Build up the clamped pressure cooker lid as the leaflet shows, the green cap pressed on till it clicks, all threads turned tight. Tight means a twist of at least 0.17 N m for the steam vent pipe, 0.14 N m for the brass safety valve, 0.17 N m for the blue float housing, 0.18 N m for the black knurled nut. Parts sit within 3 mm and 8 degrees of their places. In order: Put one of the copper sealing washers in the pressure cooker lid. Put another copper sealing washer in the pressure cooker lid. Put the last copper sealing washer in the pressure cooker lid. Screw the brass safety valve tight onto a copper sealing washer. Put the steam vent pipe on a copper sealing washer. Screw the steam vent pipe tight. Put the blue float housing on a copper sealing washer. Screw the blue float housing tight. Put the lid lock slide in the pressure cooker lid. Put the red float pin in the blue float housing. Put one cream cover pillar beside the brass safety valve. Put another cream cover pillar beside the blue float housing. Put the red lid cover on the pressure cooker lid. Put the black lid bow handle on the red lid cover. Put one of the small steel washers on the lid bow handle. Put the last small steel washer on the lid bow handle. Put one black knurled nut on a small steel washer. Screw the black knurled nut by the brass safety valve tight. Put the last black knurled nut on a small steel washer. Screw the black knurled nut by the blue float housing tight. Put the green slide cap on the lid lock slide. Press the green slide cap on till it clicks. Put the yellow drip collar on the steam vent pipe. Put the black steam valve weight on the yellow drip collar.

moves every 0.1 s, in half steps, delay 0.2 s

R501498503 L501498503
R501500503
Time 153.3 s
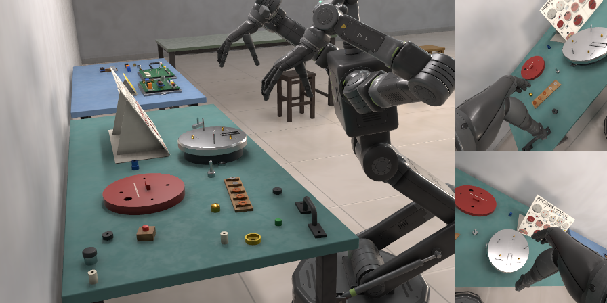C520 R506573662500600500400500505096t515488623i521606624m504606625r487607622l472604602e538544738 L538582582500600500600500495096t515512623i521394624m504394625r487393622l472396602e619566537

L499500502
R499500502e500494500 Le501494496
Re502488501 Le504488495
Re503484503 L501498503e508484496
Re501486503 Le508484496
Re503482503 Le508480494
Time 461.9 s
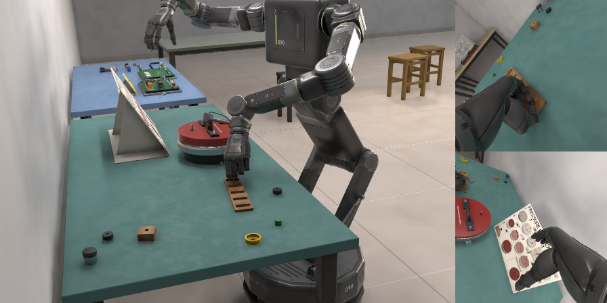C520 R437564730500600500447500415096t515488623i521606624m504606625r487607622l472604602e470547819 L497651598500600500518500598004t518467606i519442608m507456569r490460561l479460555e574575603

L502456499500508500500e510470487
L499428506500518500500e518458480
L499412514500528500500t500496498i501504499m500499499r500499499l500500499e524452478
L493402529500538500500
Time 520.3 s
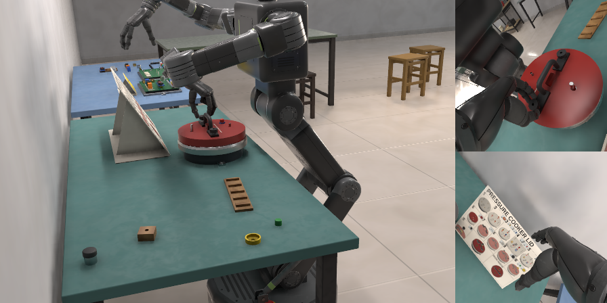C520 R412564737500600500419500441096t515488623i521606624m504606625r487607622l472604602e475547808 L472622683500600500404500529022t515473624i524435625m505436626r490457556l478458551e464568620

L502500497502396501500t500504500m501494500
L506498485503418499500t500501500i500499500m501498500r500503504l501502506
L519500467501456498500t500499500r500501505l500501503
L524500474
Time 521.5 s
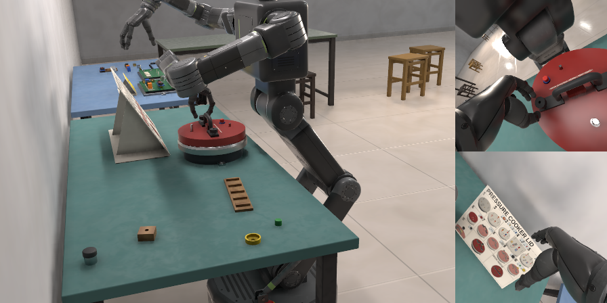C520 R412564738500600500419500441096t515488623i521606624m504606625r487607622l472604602e476547808 L470622688500600499409500458031t515476624i524431625m506431626r490460566l479461559e468573607

L535500451i500506499
L540500479i500506499m500504499
L532500516i500501500
L511498545e484498541
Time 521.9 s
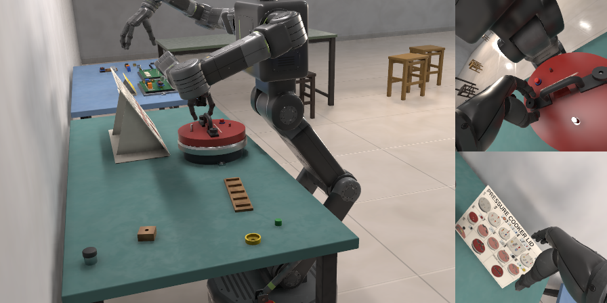C520 R412564737500600500419500441096t515488623i521606624m504606625r487607622l472604602e475547808 L472622679500600500409500458031t515475624i524431625m506427626r490460566l479461559e471573599

L485498556e479494554
L467498543
L462498515t493494499
L471498479
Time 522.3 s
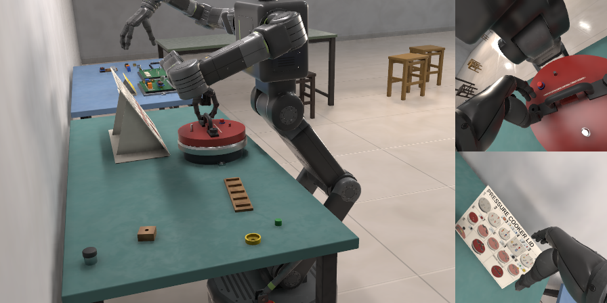C520 R412564737500600500419500441096t515488623i521606624m504606625r487607622l472604602e476547808 L474622685500600499410499457034t521481625i524432625m506431625r490460566l479461559e469573604

L491498451t500499500
L517500445
L536500452
L541500477i499506499m501503499
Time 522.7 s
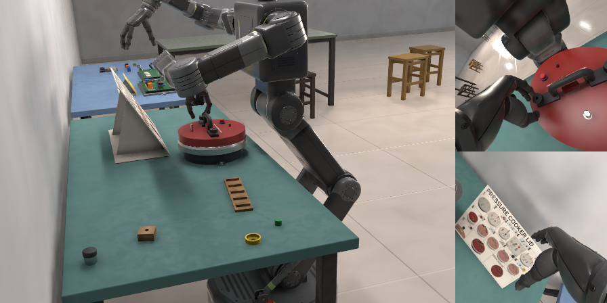C520 R412564738500600500419500441096t515488623i521606624m504606625r487607622l472604602e475547808 L468622684500600500409500458031t514475624i524426626m506431625r490460566l479461559e469573604

L532500513i500501500m501504499
L509500544e485496540
L485498556e480494555
L467498543
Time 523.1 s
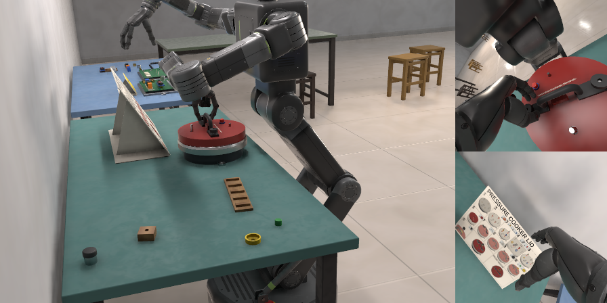C520 R412564737500600500419500441096t515488623i521606624m504606625r487607622l472604602e475547808 L475622680500600500409500458029t515475624i524432625m506431625r490460566l479461559e471574599

L463498516t494494499m500499500
L473498478
L492498452t500499500
L515498444
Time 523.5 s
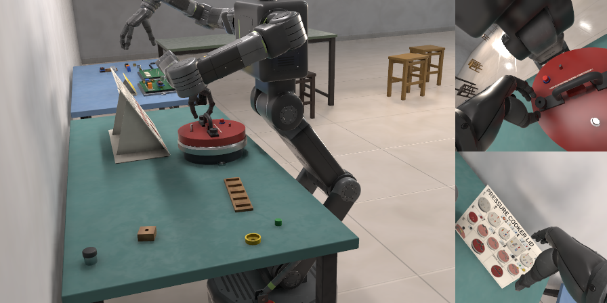C520 R412564738500600500419500441096t515488623i521606624m504606625r487607622l472604602e476547808 L470622688500600499409500458029t515476625i524432625m506432625r490460566l479461559e468573608

L535500451
L540500479i499505499m500504499
L532500516i500501500m500505499
L511500545m500501500e485500540
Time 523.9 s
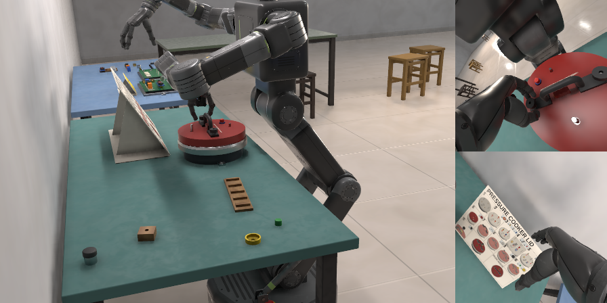C520 R412564737500600500419500441096t515488623i521606624m504606625r487607622l472604602e476547808 L471622679500600500409500458031t515475625i524431626m506427626r490460566l479461559e471573599

L485500556e480494553
L468498541
L462498515t492494499
L471498479
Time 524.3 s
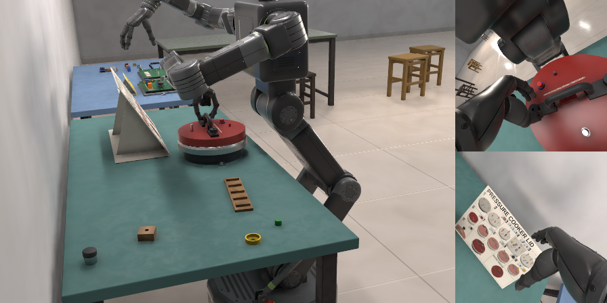C520 R412564737500600500419500441096t515488623i521606624m504606625r487607622l472604602e476547808 L474623685500600499410499457034t521480625i524432626m506431625r490460566l479461559e469573604

L491498454t500499500
L504498452t501500500
L505500466
L500500484i499507499
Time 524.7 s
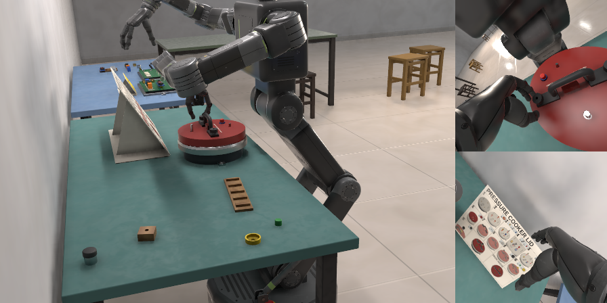C520 R412564738500600500419500441096t515488623i521606624m504606625r487607622l472604602e476547808 L468622684500600500409500458031t514475624i524426626m506431625r490460566l479461559e469573604

Li499506499m501507499
Lm501508498
Li499505498m500510497
L499500490i499506498m500511497
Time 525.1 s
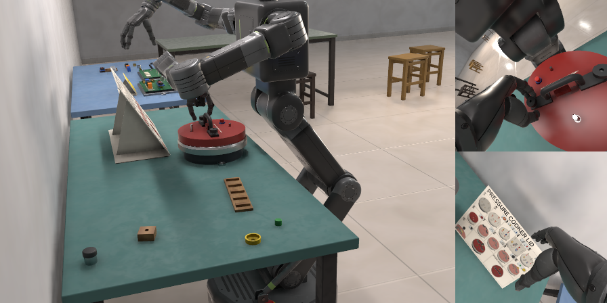C520 R412564737500600500419500441096t515488623i521606624m504606625r487607622l472604602e476547808 L469622681500600500409500458033t515475624i524429626m506425627r490460566l479461559e470573601

L517500482m500512497
L533500477m500512497
L535500499i500500501m500511497
L522500531i500497501
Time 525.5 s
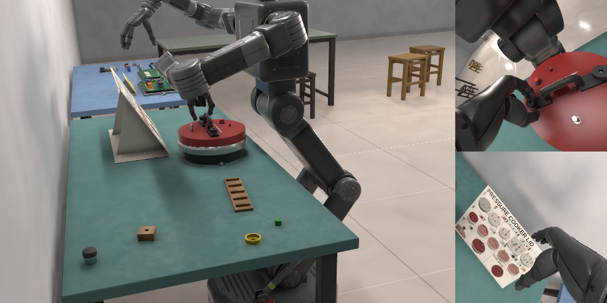C520 R412564738500600500419500441096t515488623i521606624m504606625r487607622l472604602e476547808 L471622680500600500409500458029t515475624i523434624m506428626r490460566l479461559e471573600

L498498552m500497501
L473498552i500498500m500494502e481494554
L462498531e487492536
L466498499t495494499m500497501e495492509
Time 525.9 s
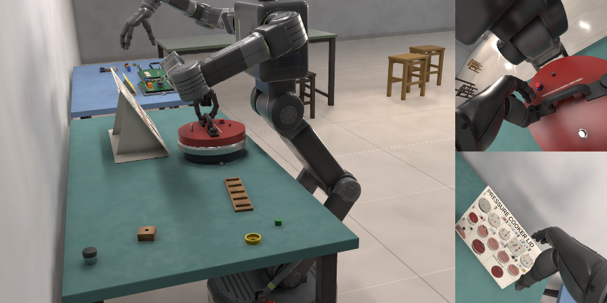C520 R412564737500600500419500441096t515488623i521606624m504606625r487607622l472604602e476547808 L475623683500600499409500458029t521479625i523432625m506437624r490460566l479461559e470574603

L481498464t499498499e505494475
L503498446
L528500447t501501500
L540500461i501507500
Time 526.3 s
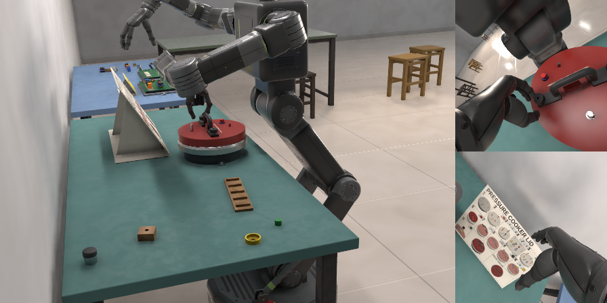C520 R412564738500600500419500441096t515488623i521606624m504606625r487607622l472604602e476547808 L468622686500600500409500458029t514475624i523429626m506432625r490460566l479461559e469573606

L537502496i500503500
L524500532m500502499
L498498552i500499500
L474498550
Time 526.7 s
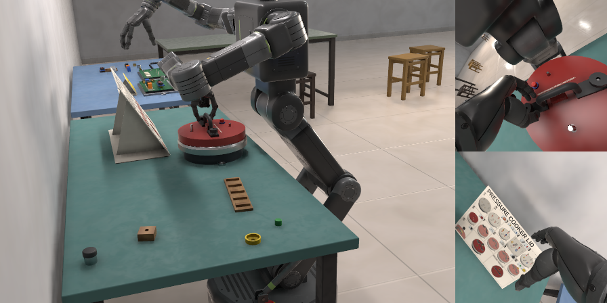C520 R412564737500600500419500441096t515488623i521606624m504606625r487607622l472604602e476547808 L474623679500600500410500457029t515475624i524432626m506431626r490460566l479461559e471573598

L463498530t494495499
L464498498t495493499m500499500
L481498464t499498500e503490474
L503498446
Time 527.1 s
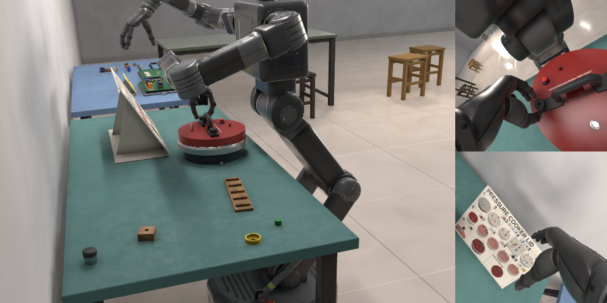C520 R412564737500600500419500441096t515488623i521606624m504606625r487607622l472604602e476547808 L471623688500600499409500458031t516477624i524431626m506432625r490460566l479461559e469574608

L528500447i500503499
L539500463i500507499
L537500496m501505499
L524500532i500501500
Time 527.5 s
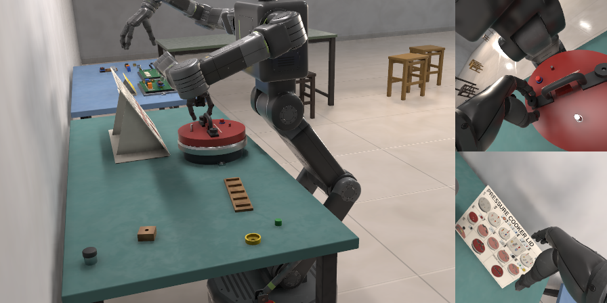C520 R412564737500600500419500441096t515488623i521606624m504606625r487607622l472604602e475547808 L470623681500600500409500458032t515475624i524429626m506427626r490460566l479461559e470573601

L498498552i500499500m500501500
L476498551
L463498530t494495499
L464498498t495494499
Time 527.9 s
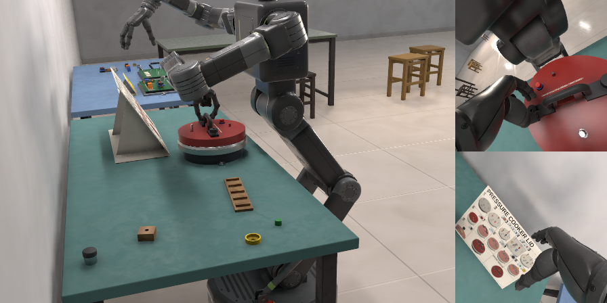C520 R412564737500600500419500441096t515488623i521606624m504606625r487607622l472604602e476547808 L474623683500600499409500458033t520480625i524432625m507431625r490460566l479461559e470574603

L478498465t499498500e504488472
L503498446t501500500
L528500447
L542500462i500507499
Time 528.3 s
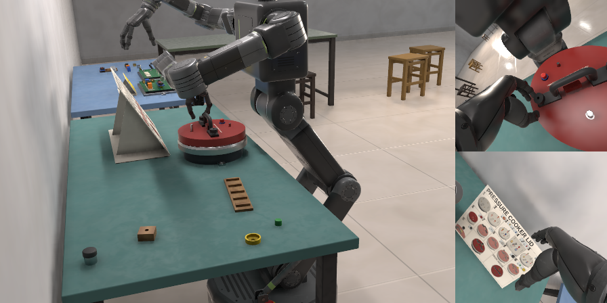C520 R412564738500600500419500441096t515488623i521606624m504606625r487607622l472604602e476547808 L468623686500600500409500458030t514475624i524429626m506431625r490460566l479461559e469573606

L537502496
L524500532i500501500
L498498552
L476498551i500499500
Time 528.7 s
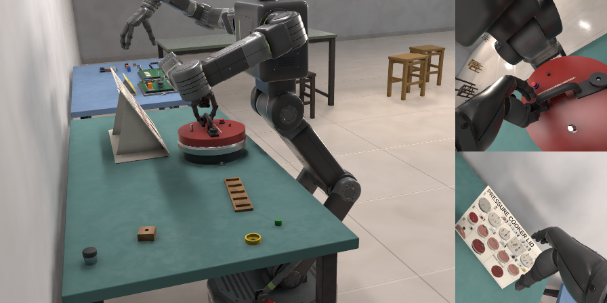C520 R412564737500600500419500441096t515488623i521606624m504606625r487607622l472604602e475547808 L474623679500600500410500457029t515475624i524432625m506431625r490460566l479461559e471573598

L463498530t493495499
L464498498t494493499
L481498464t499498500
L500498447t501500500e510492458
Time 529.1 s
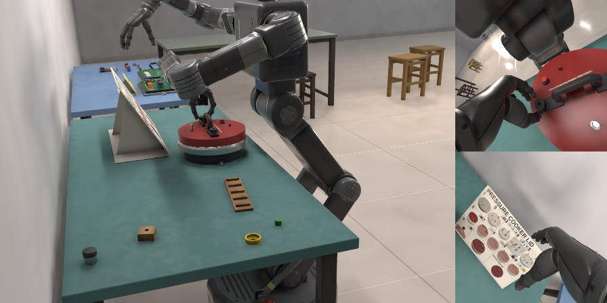C520 R412564737500600500419500441096t515488623i521606624m504606625r487607622l472604602e476547808 L471623688500600499409500458031t516477624i524431625m506431625r490460566l479461559e469574608

L506500457i500503500
L501500478i500507499
Li500507499
Li500506499m501508498
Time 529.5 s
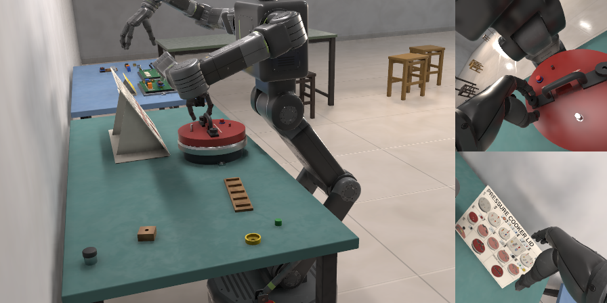C520 R412564737500600500419500441096t515488623i521606624m504606625r487607622l472604602e475547808 L469623682500600501409500458034t515475624i524427626m506426626r490460566l479461559e470573602

L495500493i499506499m501509498
Li499506499m500510498
L506500485m500511497
L527502476i499506499m500512497
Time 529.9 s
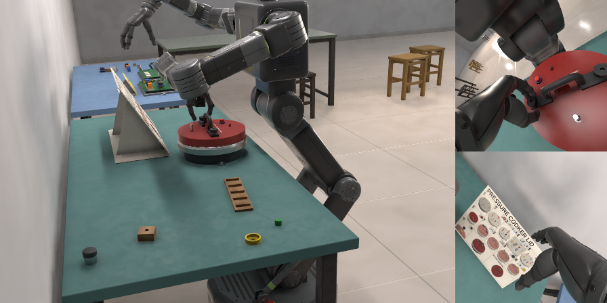C520 R412564738500600500419500441096t515488623i521606624m504606625r487607622l472604602e476547808 L469623681500600500409500458033t515475624i525429626m507425626r490460566l479461559e470573602

L536502486m500512497
L531500515i500498500
L510498543i500496500m500501499
L485498556m500495501
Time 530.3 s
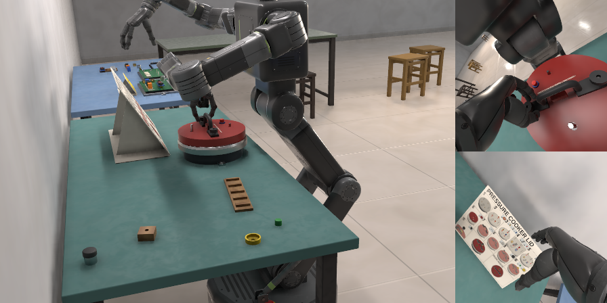C520 R412564737500600500419500441096t515488623i521606624m504606625r487607622l472604602e475547808 L473623679500600500409500458025t515475624i523435625m507435624r490460566l479461559e472574598

L467498543i500498501m500494502
L462498515t493494500
L472498480t497496500m500498501
L492498452t500499500e507492463
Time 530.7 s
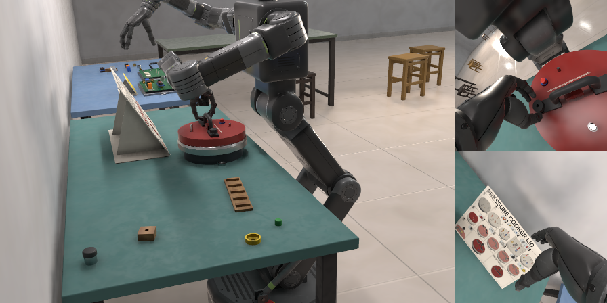C520 R412564737500600500419500441096t515488623i521606624m504606625r487607622l472604602e476547808 L472623687500600500409500458031t517478625i524431625m506433625r490460566l479461559e469574607

L517498445e513494452
L536500452i500506499e516498452
L541502477
L532500516m500505498
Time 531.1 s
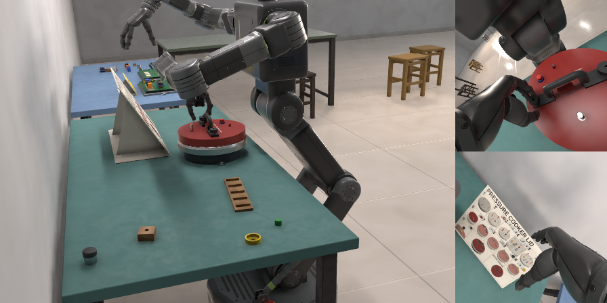C520 R412564738500600500419500441096t515488623i521606624m504606625r487607622l472604602e475547808 L469623682500600500409500458033t515475625i524427626m506428626r490460566l479461559e470573602

L509498544i501500500m500501500
L485498556i500499500
L468498541i500499500
L463498516t493494499
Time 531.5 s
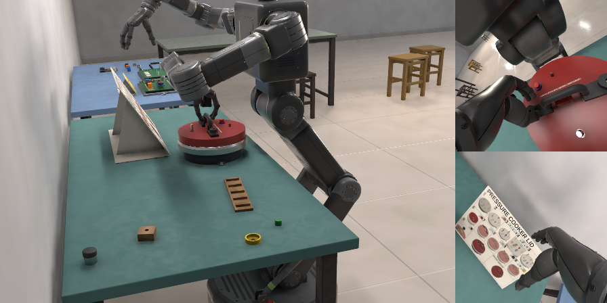C520 R412564737500600500419500441096t515488623i521606624m504606625r487607622l472604602e476547808 L475623682500600499409500458030t519477625i524432626m506432625r490460566l479461559e470574602

L472498480t498497499
L490498453
L517500445t501500500
L536500452i500506499e516498452
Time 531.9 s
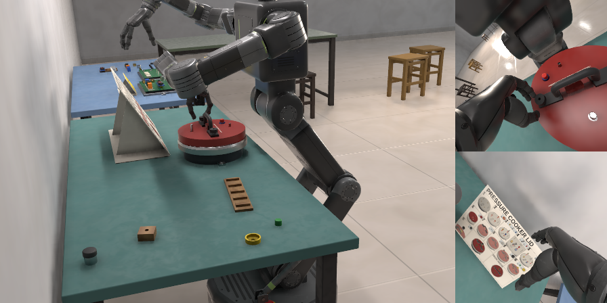C520 R412564738500600500419500441096t515488623i521606624m504606625r487607622l472604602e476547808 L468623687500600500409500458029t514475624i524431626m506431626r490460566l479461559e469574607

L541500477i500506499m500503499e509498475
L531500515i500502500m500504498e496500511
L509500544i501500500m500501499
L485500556i500499500
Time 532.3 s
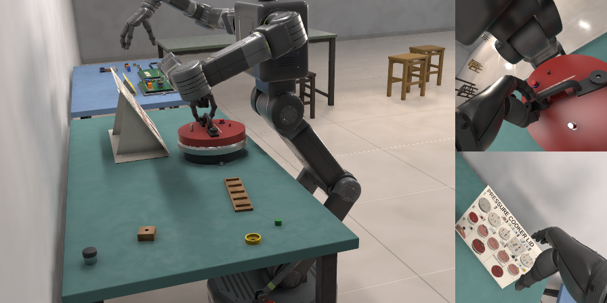C520 R412564737500600500419500441096t515488623i521606624m504606625r487607622l472604602e475547808 L473623679500600500409500458029t515475624i523432625m506431626r490460566l479461559e471574598

L467498543
L463498516t492494499
L472498480t497497499
L492496452t500499500
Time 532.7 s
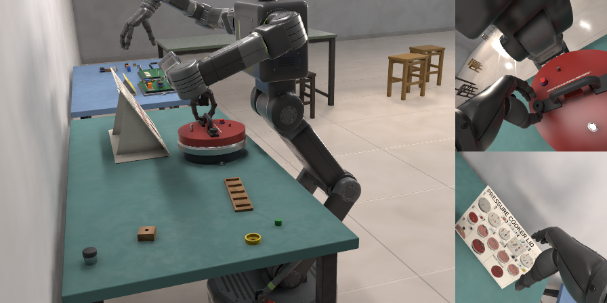C520 R412564737500600500419500441096t515488623i521606624m504606625r487607622l472604602e476547808 L471623687500600500409500458031t517478625i524431625m506432625r490460566l479461559e469574607

L505498450t501500500
Li500505499
Li500508499
Li500509499
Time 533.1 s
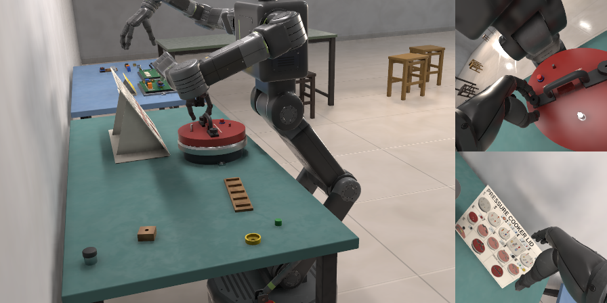C520 R412564737500600500419500441096t515488623i521606624m504606625r487607622l472604602e475547808 L469623682500600501409500458033t515475624i524425626m506430625r490460566l479461559e470574602

Li499509498m501505499
L499500490t500503500i499507498m502502499
L507500499
L517498507499496502500i498507499m502503499
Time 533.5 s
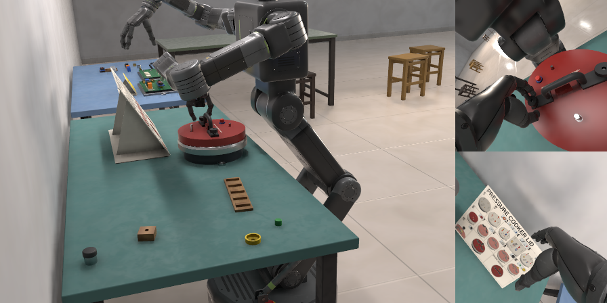C520 R412564738500600500419500441096t515488623i521606624m504606625r487607622l472604602e475547808 L469623682500600501409500458032t515475624i525427626m505428626r490460566l479461559e470574602

L516498509500472500500e506500485
L508498507500444500500
L502498501500428500500i500498500m500499500
L503498499502430501500t500498500i501501500m499502500
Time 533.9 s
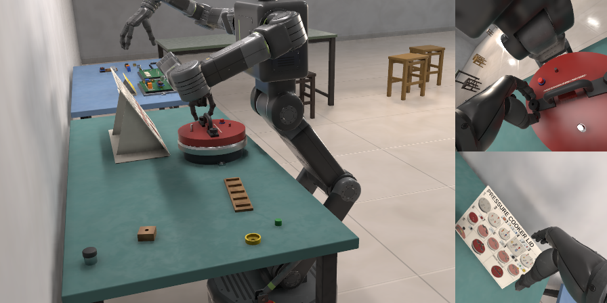C520 R412564737500600500419500441096t515488623i521606624m504606625r487607622l472604602e475547808 L471623683500600500416500446031t515478624i523434625m507430625r490460566l479461559e471574601

L503500499502454501500t500496501i501502501m499504501
L503504499t500495500
L501504498500496500500t500495500i500504500m500505500
L501502498t500494500i500506500m500506500
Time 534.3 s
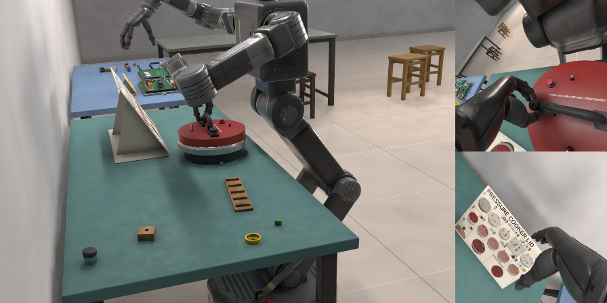C520 R412564737500600500419500441096t515488623i521606624m504606625r487607622l472604602e476547808 L472623683500600500442500418027t515475625i524435625m506433625r490460566l479461559e476575591

Lt500499500i500503500m500506500
L501498498500506500500t501493498i499503499m500503499
L501498498500536500500t502479493i498509497m500508496r500500498l500500498
L501500498500568500500t503468487i497515494m499514492r500500497
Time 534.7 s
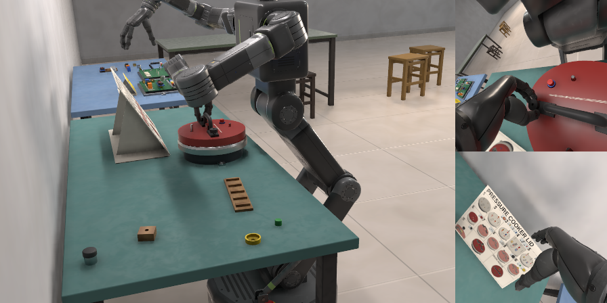C520 R412564737500600500419500441096t515488623i521606624m504606625r487607622l472604602e476547808 L472624683500600500443500418021t515473625i524438626m506437626r490460566l479461559e476576591

L501498498500586500500t502475491i498512495m499511494r500500497l501500497
L501498498500590500500t500473490i498515495m500513495r500500497e464482576
L503498499500590500500t499470488i498517494m500514494r500500497l501500498
L503498499500590500500t498467486i497519493m500515493r500500497l500500498
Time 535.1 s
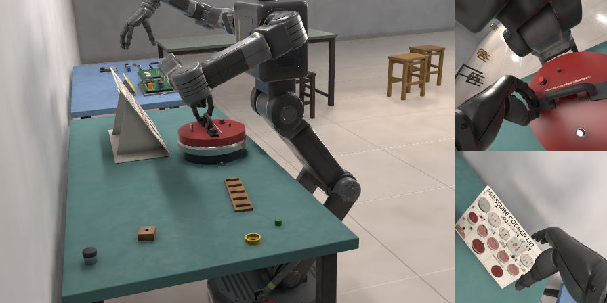C520 R412564737500600500419500441096t515488623i521606624m504606625r487607622l472604602e476547808 L471624683500600500412500452017t519470624i523437625m505438625r490460563l479460557e472575599

L501498498500590500500t498465484i497520492m499515492r500500497l500500498
L501498498500586500500t497465484l500500498e481476574
L501496498497556501500t495466485r500499497l500499498
hold
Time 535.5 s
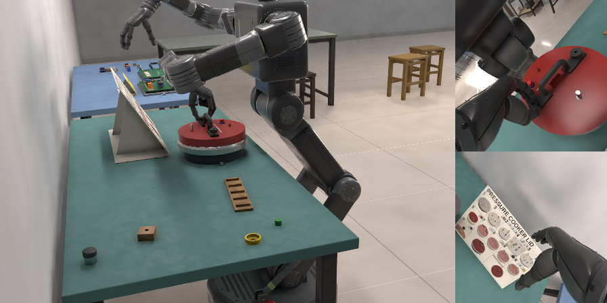C520 R412564737500600500419500441096t515488623i521606624m504606625r487607622l472604602e475547808 L472624683500600501401500512016t521469624i523437625m505439625r490460559l479460554e466572614

L501496498500506500500
Lt493466484m501514493r499499499l500499499
hold
Lt491466484r500499499l500499499
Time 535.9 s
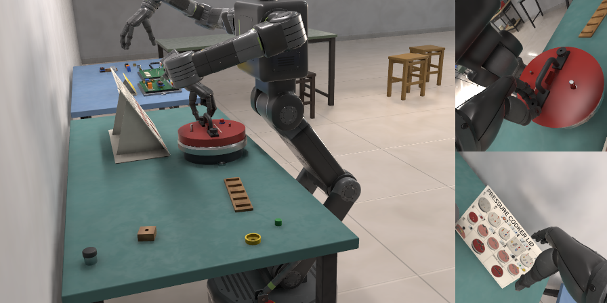C520 R412564737500600500419500441096t515488623i521606624m504606625r487607622l472604602e476547808 L472624683500600500404500529016t521469624i524437626m505440624r490459557l479459552e465569620

Lt496482494i499510497m499507497
L500494496t500499500i499500500m499500500r500501500l500501501
Lt500501500i500499500m499499500r500501501l500501501
Lt500501500i500499500
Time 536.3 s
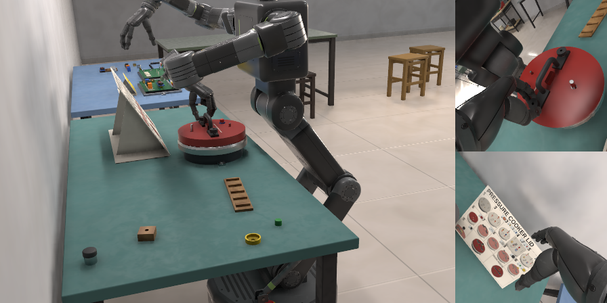C520 R412564737500600500419500441096t515488623i521606624m504606625r487607622l472604602e476547808 L472624683500600500404500529017t521470624i524437626m506439625r490458556l478458551e465569620

L501498498500478500500t500501499i500499499m500499499
L501500498500440500500t500502499i500498499m500498499
L501500498500410500500t497507500i500493500m500492500r500500502l501501502
L502498497502398501500t495506500i500494500m501492500r500501506l501502503e524518417
